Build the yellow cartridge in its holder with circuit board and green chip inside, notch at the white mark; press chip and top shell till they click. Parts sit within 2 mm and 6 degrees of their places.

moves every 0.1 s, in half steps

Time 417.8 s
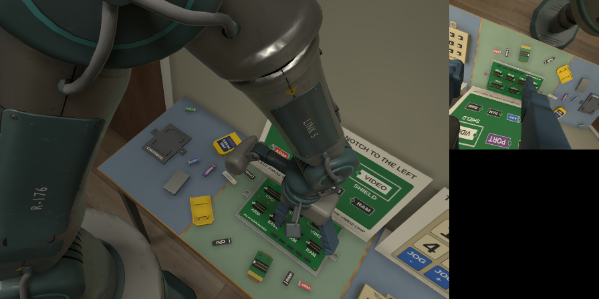C555 R539656312500600500418500557090e484516293

R497498499
R489506505498496501500
R473518514497492502496
R454532525496484505500
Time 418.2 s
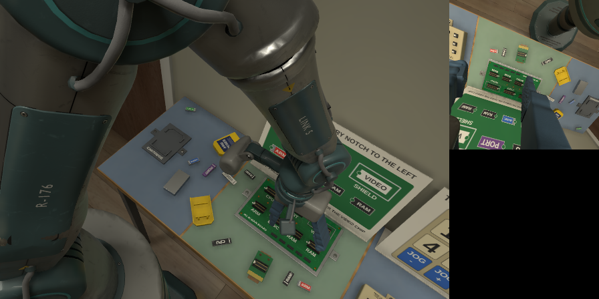C555 R535660314498600498415499553086e485516295

R440546532493478507497
R430554536493474507500
R427556539494472509497
R427554539494470509500
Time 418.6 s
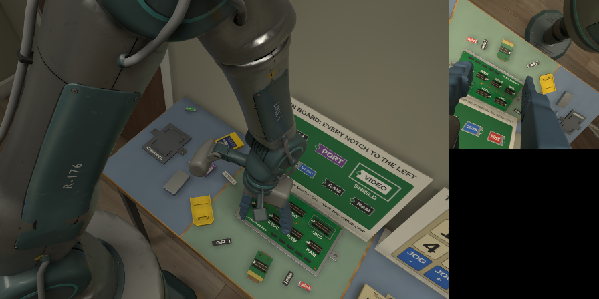C555 R523670321494599492407497538080e489521305

R427556539492468510497
R430556539494468509500
R430556539495468506497
R429554537495466506500
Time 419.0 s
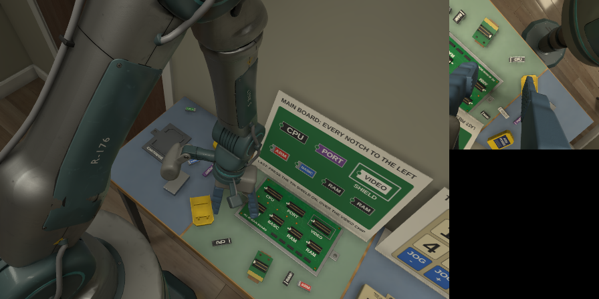C555 R505685331491598483401492511074e492528321

R429554537495466506500
R436556537497468507500
R441560534499470506497
R454558525499478503500
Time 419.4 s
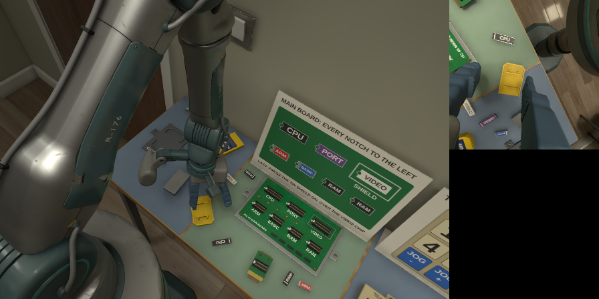C555 R493696338491597478401489489071e489539339

R471550515501486502500
R487536506501494502500
R496524501501498502500
R499512498
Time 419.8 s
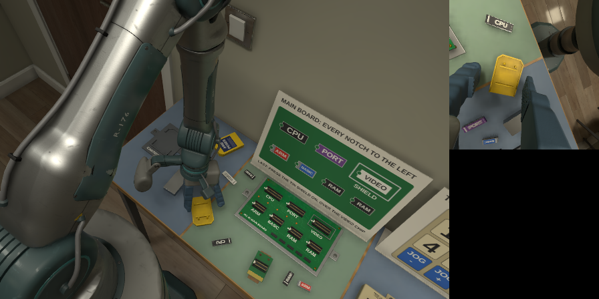C555 R489706340492597477402488482071e489547347

R499504498
hold
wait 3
R499496498
hold
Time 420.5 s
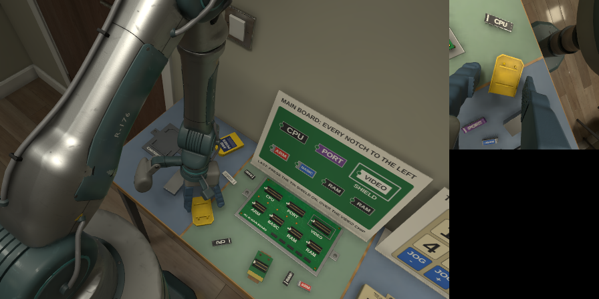C555 R489706340492597477402488483071e490548348

hold
R501500497
R501516494
R502532492
R501534494
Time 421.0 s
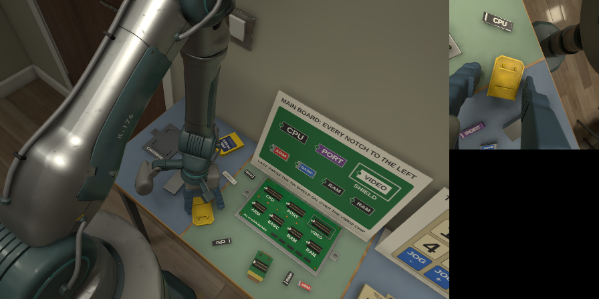C555 R489709339492597477402488483071e492551349

R499526498
R499518498
R499512498
R499506498
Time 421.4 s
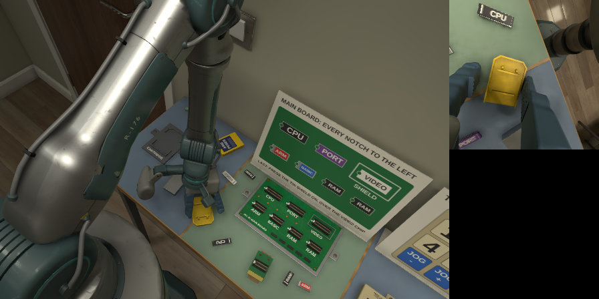C555 R490714339492597477402488483071e493556352

R499502498
hold
hold
R499498498500498500478
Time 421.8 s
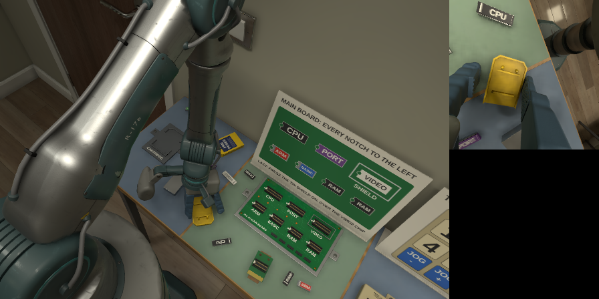C555 R490715339492597477402488482071e494557352

hold
hold
hold
hold
hold
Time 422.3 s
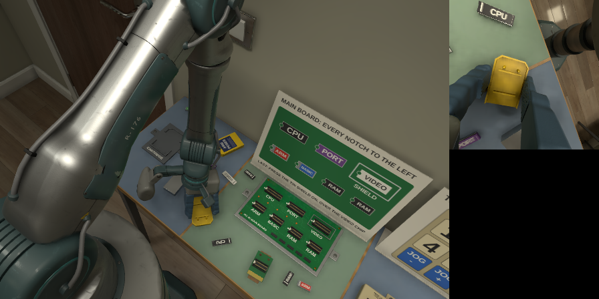C555 R490715339492597477402488482056e493557352

R499482498500500500490
R500466500500498500500
R497454509502486499500
R492452520503472501500
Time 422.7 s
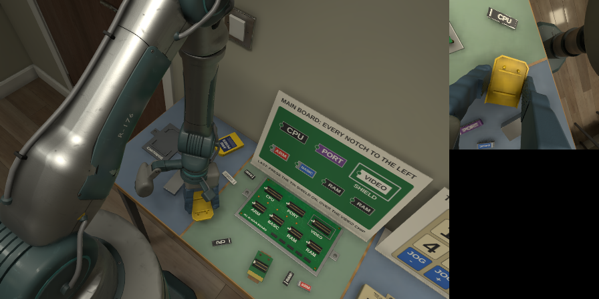C555 R489707341494597478404488474056e490551350

R488466532503456501500
R486484544504444502500
R487494548504440502500
R487496548504438502500
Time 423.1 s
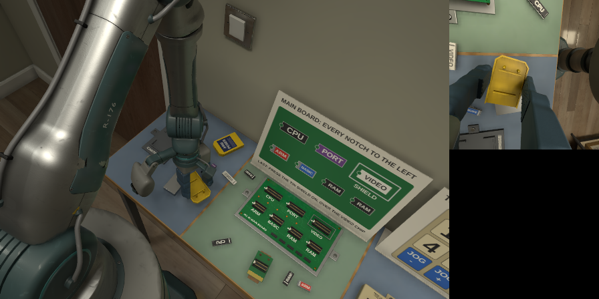C555 R487704351501598479424488437056e481546352

R485498549506438501500
R485500549504440499500
R485500549503440501500
R485498552503440501500
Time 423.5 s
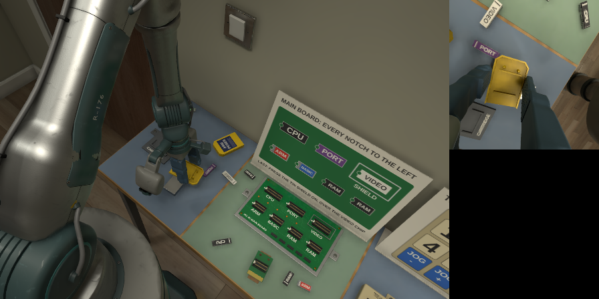C555 R484704361509598483456489411056e472547356

R485498552504440499500
R485500552504440499500
R486500554502440499500
R486498554501440497500
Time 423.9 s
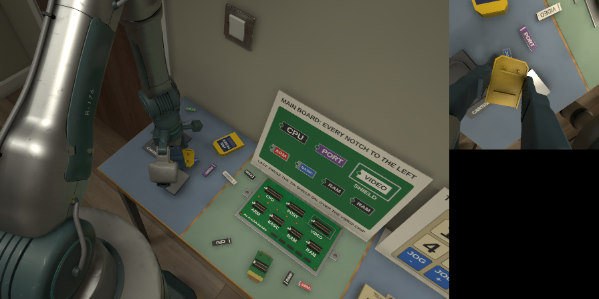C555 R480705374515598491506490401056e465548359

R484498555502438496500
R483498556502438496500
R484498557502440496500
R484498557501442494500
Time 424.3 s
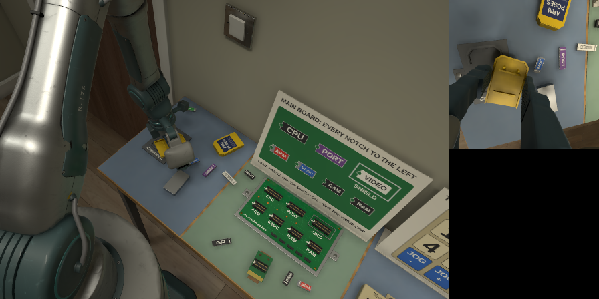C555 R477705387520598500551490414056e459549361

R485500552501444494500
R486504546501450494500
R491510536502462496500
R494516523502476496500
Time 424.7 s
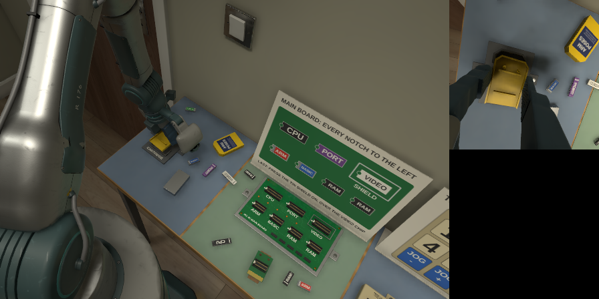C555 R474707396522597508576487436056e456552364

R498514511502488499500
R499510503
hold
R499500496
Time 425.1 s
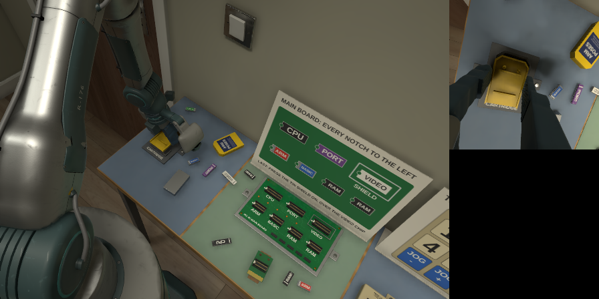C555 R474710398522597509578487439056e455555366

hold
hold
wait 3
R501498494
hold
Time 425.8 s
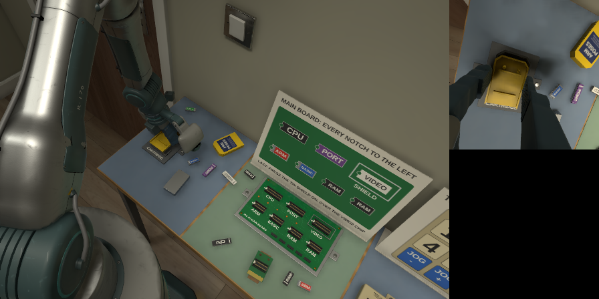C555 R474710397522597509578487439056e455555366

hold
hold
R506506498
R510514500
R508514502
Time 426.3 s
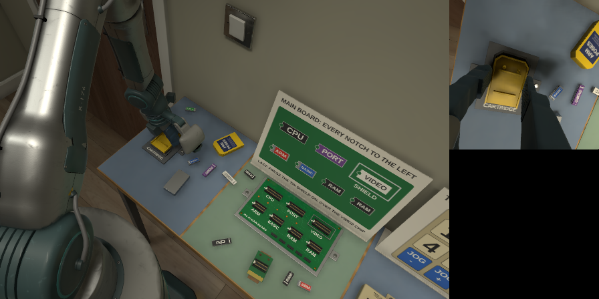C555 R475711397522597508578487438056e456556367

R503508501
R501506497
R501506497
hold
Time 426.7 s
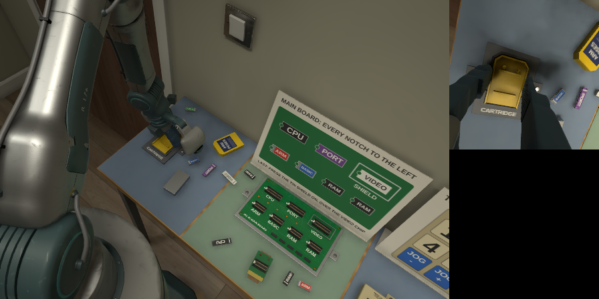C555 R475713398522597509578487439056e457558368

hold
R501500497500500500500
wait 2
R499498496500500500513
hold
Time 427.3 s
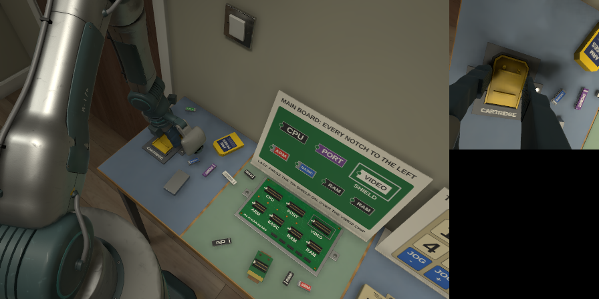C555 R475714398522597509578488439056e457558368

hold
hold
hold
hold
R503486493
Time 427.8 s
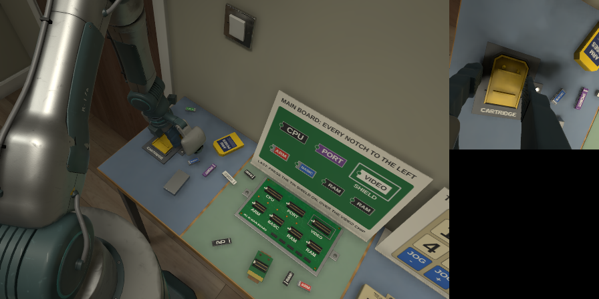C555 R475714398522597509578488439069e457558368

R506472491
R507456485499506503500
R511450478502514506500
R522462455504528512500
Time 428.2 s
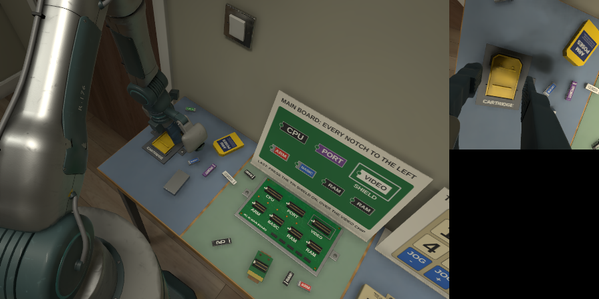C555 R477705396520598508575490435069e458551363

R532478437504542517497
R537492430505550518500
R537498430505552518500
R537500430505552518500
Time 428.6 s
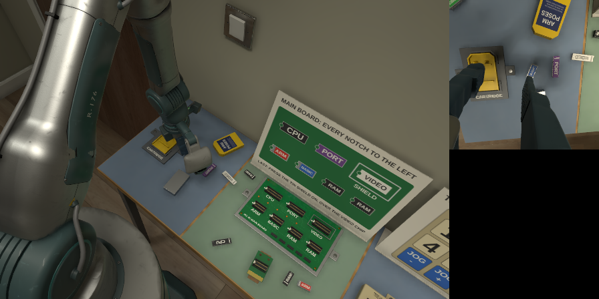C555 R484702382510599507548501412066e470545356

R535500432506552515500
R535500432506552515500
R533502431507554517500
R534502433505556518497
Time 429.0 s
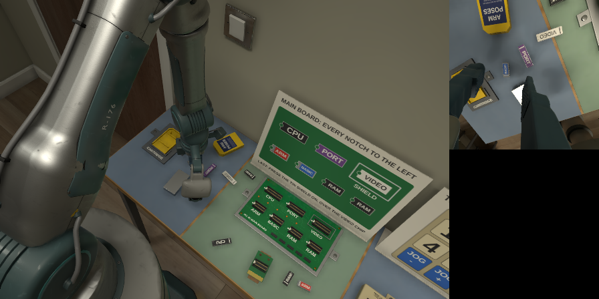C555 R493702369500599510508510401066e484544348

R535500434504556517500
R533498436506556515500
R533498438506556515500
R532500441507556514500
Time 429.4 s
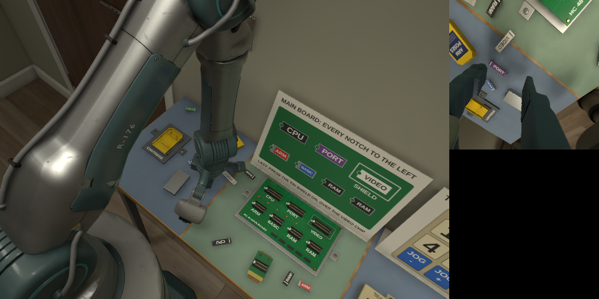C555 R500702357494599516469513406063e498543337

R533500443507558514500
R533498443507558514500
R534496444509556513497
R532496444509556513500
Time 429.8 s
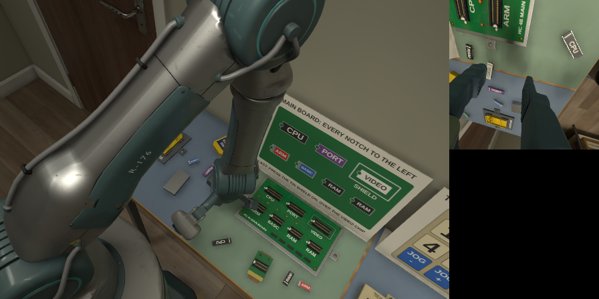C555 R508702343492596526427512433063e510544323

R532498444509556513500
R533498446511556512500
R536496446511556512500
R534496444511556512500
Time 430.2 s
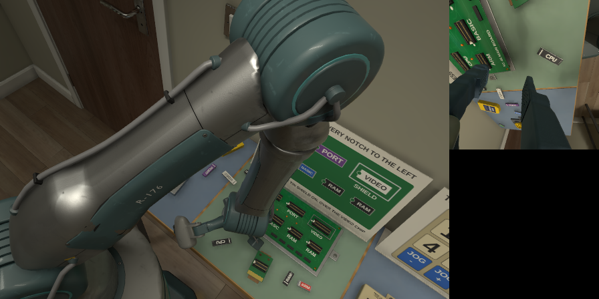C555 R516701331496593537404507471060e519546307

R534496444512556511500
R536496443514558510500
R538496442514556510497
R538498442514556510500
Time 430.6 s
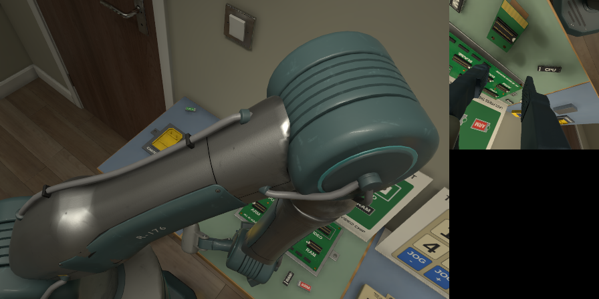C555 R525701319506589546401499515059e525549289

R536498446515554507500
R529504453513544505500
R522508465509532503500
R514512478506518501500
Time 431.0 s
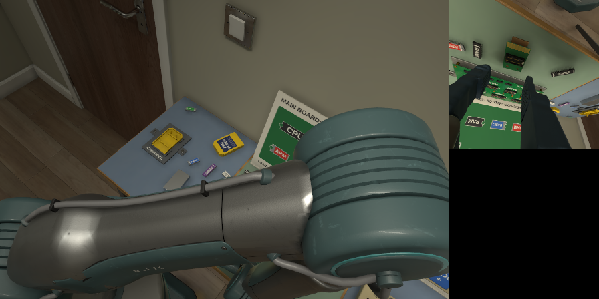C555 R532702308518585550412491547057e529553275

R504514492503508501500
R501508497
R497502499
hold
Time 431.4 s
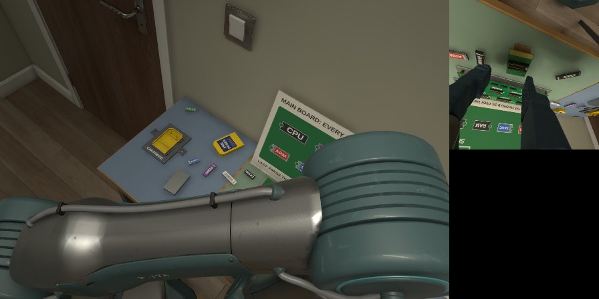C555 R533705307520584550414490550057e530556274

hold
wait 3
R495496503
hold
hold
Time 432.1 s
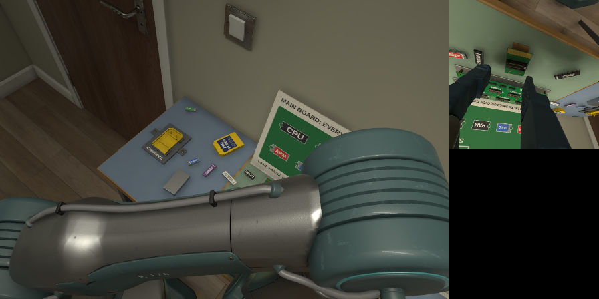C555 R532704308520584550414490550057e530555274

hold
R497512507
R496526512
R498528511
